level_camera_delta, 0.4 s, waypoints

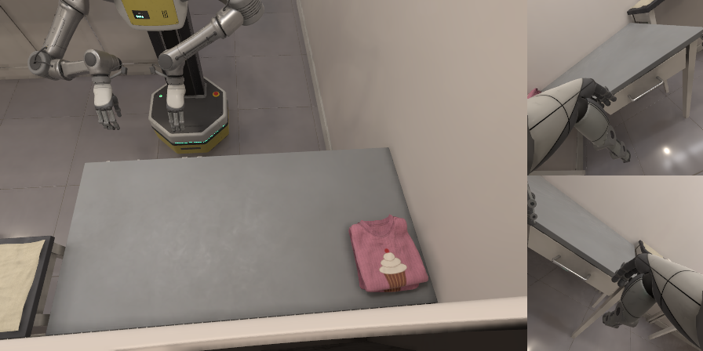R -581 982 739, 5 98 -22, 7 -22 -97, 64, tips 12 11 134, 25 91 136, 7 91 136, -12 91 132. L -336 981 756, -5 100 -2, -7 2 100, 98, tips 9 6 134, 25 -109 135, 6 -108 135, -11 -109 132. Base. Camera 1844, 3 89 45, 100 -3 0

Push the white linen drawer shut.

R500499500501500500532t497483500i500518500m500517500r500517500 L500500500500500500499t500500500i500500500m500500500r500500500 B500499500
